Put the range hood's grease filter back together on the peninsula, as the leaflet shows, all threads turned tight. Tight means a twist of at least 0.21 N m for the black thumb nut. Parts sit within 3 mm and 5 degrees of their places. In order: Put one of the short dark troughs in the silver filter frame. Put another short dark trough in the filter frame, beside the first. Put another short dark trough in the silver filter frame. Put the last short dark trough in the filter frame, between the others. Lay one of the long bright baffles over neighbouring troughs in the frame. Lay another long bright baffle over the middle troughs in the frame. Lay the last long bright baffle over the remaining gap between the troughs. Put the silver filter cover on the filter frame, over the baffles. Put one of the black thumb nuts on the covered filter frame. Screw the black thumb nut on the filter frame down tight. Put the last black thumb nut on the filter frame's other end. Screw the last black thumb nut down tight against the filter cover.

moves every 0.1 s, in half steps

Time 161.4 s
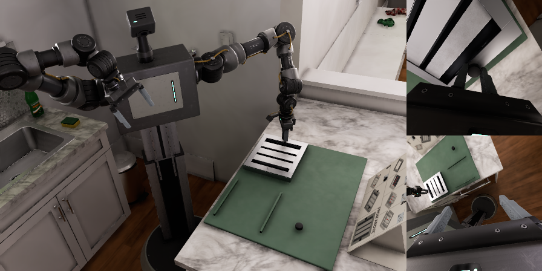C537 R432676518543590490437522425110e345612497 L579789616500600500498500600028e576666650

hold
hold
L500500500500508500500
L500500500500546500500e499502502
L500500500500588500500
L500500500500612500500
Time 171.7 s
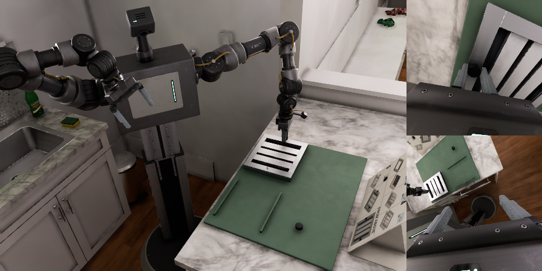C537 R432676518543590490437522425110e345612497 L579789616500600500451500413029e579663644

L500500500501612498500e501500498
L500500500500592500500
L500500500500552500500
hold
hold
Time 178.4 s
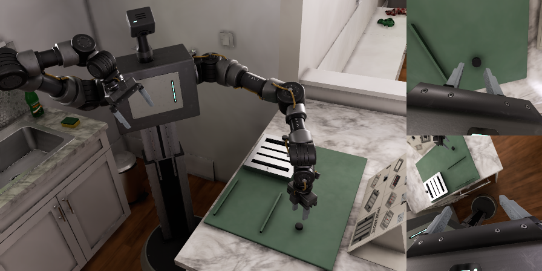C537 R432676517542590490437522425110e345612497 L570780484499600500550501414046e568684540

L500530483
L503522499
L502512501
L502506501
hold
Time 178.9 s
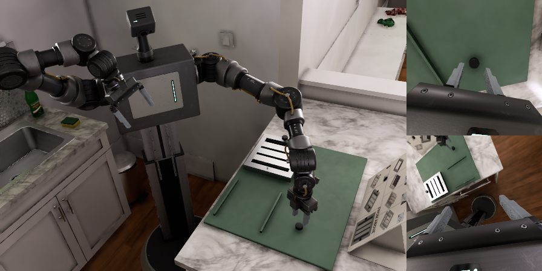C537 R432676518542590490437522425110e345612497 L570785483500600500551500414046e565688538

hold
hold
hold
hold
hold
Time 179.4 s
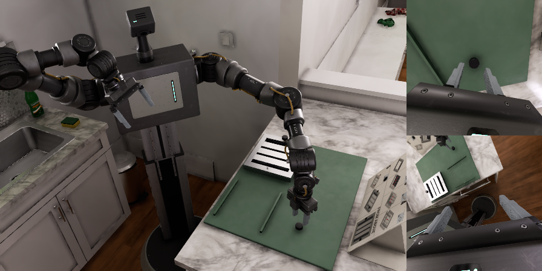C537 R432676518543590490437522425110e345612497 L570785483500600500551500414046e565688538

L498512499
L496528499
L496542499
L499544497501502498500
L500540500
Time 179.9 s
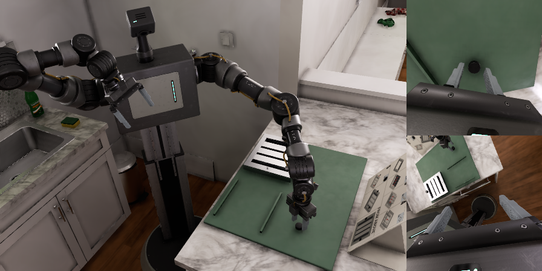C537 R432676518543590490437522425110e345612497 L570793483500600500551500414046e562693536

L500530500500500500500
L500518500
hold
L499502502
hold
hold
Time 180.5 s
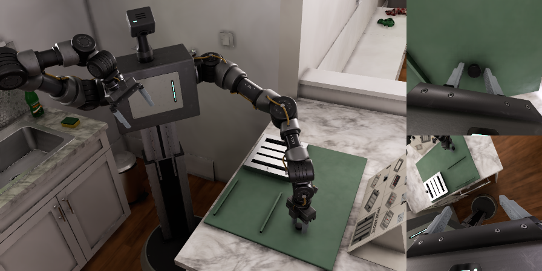C537 R432676518543590490437522425110e345612497 L570796483500600500551500414046e560696535

hold
L500500500500500500460
L500500500500500500460
L500500500500500500460
L500498500500500500465
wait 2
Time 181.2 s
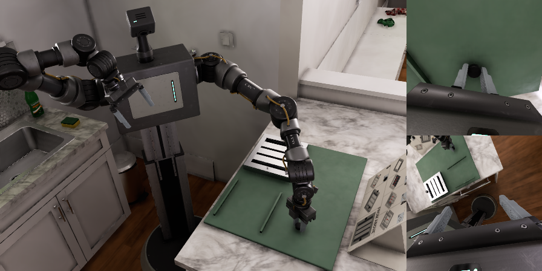C537 R432676518543590490437522425110e345612497 L570796483500600500551500414028e560696535

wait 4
L500482500
L499460502
L498434506500498500500
L495420515500494500500e535440526
L490416539500482500500
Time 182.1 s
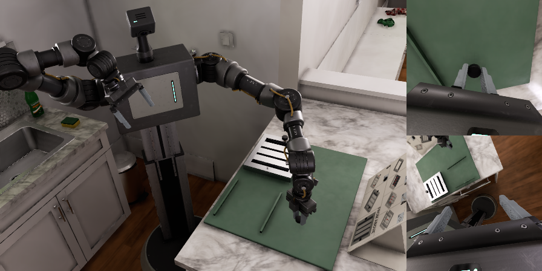C537 R432676518543590490437522425110e345612497 L569785484500600500553499415028e566688539

L486420563502470501500
L483434577502462501500e555458571
L482448585502458501500e549460571
L479464586501458503500e543474575
Re501498498 L480472584499458502500e538476571
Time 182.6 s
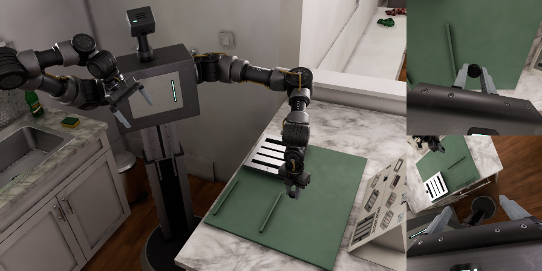C537 R432676518543590490437522425110e345612497 L565769502501600500576499435028e579677556

L480480584502458501500e530478564
L480482584502458501500e526484563
Re502500501 L478486584502458501500e523492564
L479488586500458500500e523490566
Re499500502 L480494584502460501500e519486560
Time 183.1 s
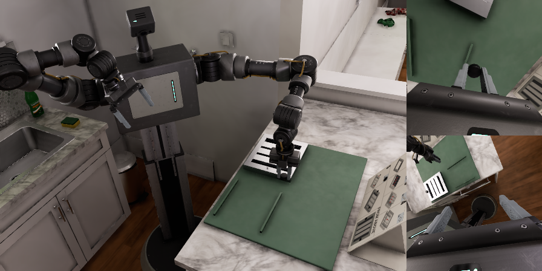C537 R432676518543590490437522425110e345612497 L560765523501600500594499467028e586673573

L481494582501460503500e516492561
L480498584501458503500e513498562
L480500584500458500500
L479502582500460500500
L480506584500460500500
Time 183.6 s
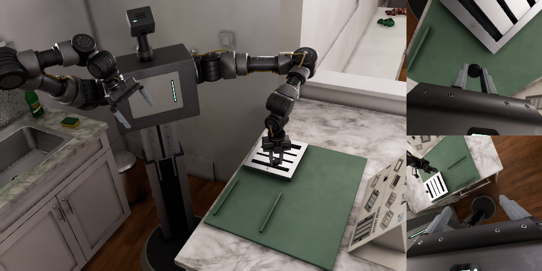C537 R432676518543590490437522425110e345612497 L555764544500600500600500502028e589673589

L480512584502458501500
L481518580502460501500
L484530568502466501500
L487540553500474500500
L493542530500486500500
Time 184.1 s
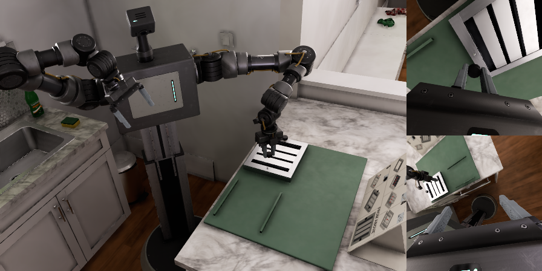C537 R432676518543590490437522425110e345612497 L551770563500600500594500533028e590678601

L498536512
L500524500
L499512497
hold
L500502500
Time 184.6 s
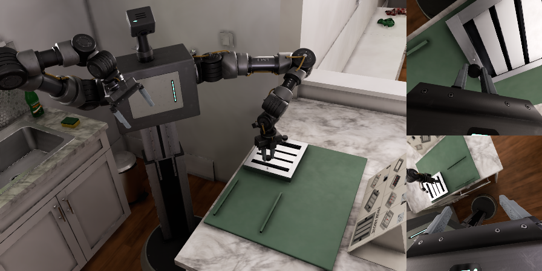C537 R432676518543590490437522425110e345612497 L550776564500600500594500535028e590680601

hold
L500500500
hold
hold
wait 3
L497508501
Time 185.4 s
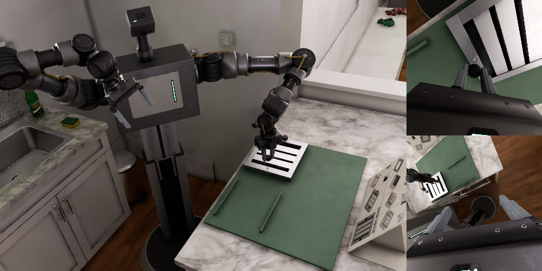C537 R432676518543590490437522425110e345612497 L550776564500600500594500535028e590680601

L497516501
L497528501
L497534501
L497532501
L498522499
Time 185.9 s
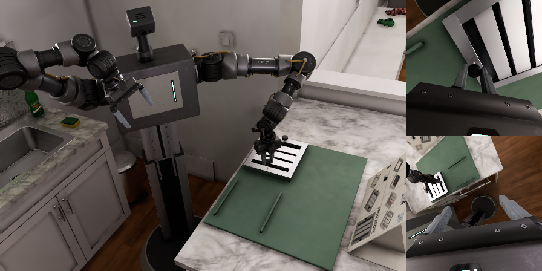C537 R432676518543590490437522425110e345612497 L550783564500600500594500535028e590683599

L500514500
L500510500
L500508500
L498508499
L500508500
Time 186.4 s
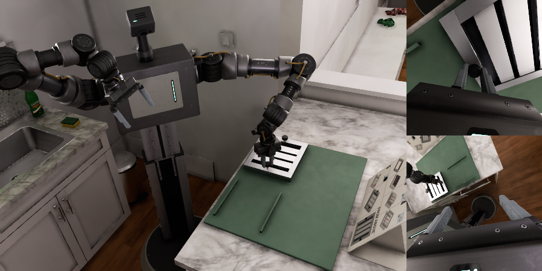C537 R432676518543590490437522425110e345612497 L550786564500600500594500535028e590684598

L500508500
L499506502
hold
hold
hold
L501502498
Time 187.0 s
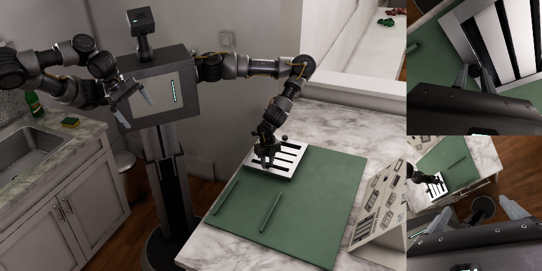C537 R432676518543590490437522425110e345612497 L550787564500600500594500535028e589685598

L501504498
L500506500
L500506500500506500500
L500504500500546500500
L500502500500588500500
